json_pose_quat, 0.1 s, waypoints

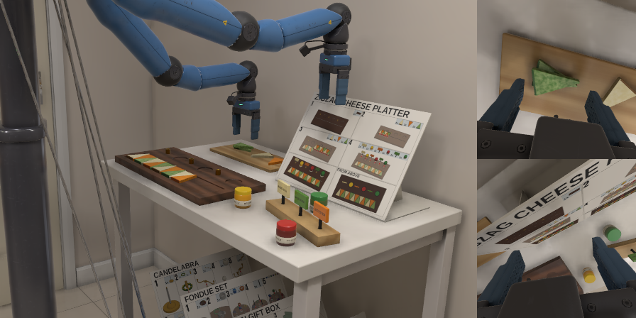R 716 -44 272, 0 0 -100, 0 -100 0, 94. L 610 404 73, 0 0 -100, 42 -91 0, 85. Base. Camera -23 -1486 520, 30 92 -26, 95 -30 2
{"right": {"position": [0.716, -0.044, 0.272], "rotation": [0.000, 1.000, 0.000, 0.000], "gripper": 0.094}, "left": {"position": [0.610, 0.404, 0.073], "rotation": [0.002, -0.977, -0.213, 0.000], "gripper": 0.085}, "base": [0.000, 0.000, 0.000]}

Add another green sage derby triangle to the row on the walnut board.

{"right": {"position": [0.716, -0.044, 0.271]}, "left": {"position": [0.609, 0.404, 0.055], "rotation": [0.002, -0.958, -0.287, 0.000]}, "base": [0.000, 0.001, 0.000]}
